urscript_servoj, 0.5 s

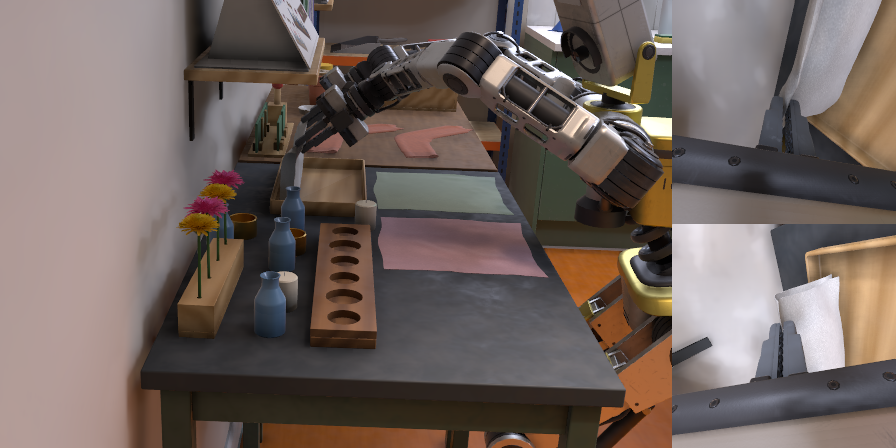R joints 116 52 -114 93 -107 45 -46, 633 -265 930, 77 10 -63, -62 -9 -78, 2. L joints 122 -8 -122 70 -101 62 2, 609 -56 928, 77 9 -63, -62 -8 -78, 5. Torso joints 236. Base. Camera 346 1585 1352, 11 -94 -33, -99 -13 3
servoj([2.0322, 0.9044, -1.9873, 1.6192, -1.8753, 0.7802, -0.7959]) # right
rq_move(250) # right
servoj([2.1284, -0.1421, -2.1312, 1.2301, -1.7541, 1.0855, 0.0289]) # left
rq_move(242) # left
set_torso([0.236])
set_base([0.000, 0.000, 0.0000])

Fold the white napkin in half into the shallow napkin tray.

servoj([2.0306, 0.9500, -2.0000, 1.6964, -1.8688, 0.8253, -0.7886]) # right
rq_move(244) # right
servoj([2.1251, -0.1308, -2.1166, 1.3065, -1.7316, 1.1064, 0.0736]) # left
rq_move(245) # left
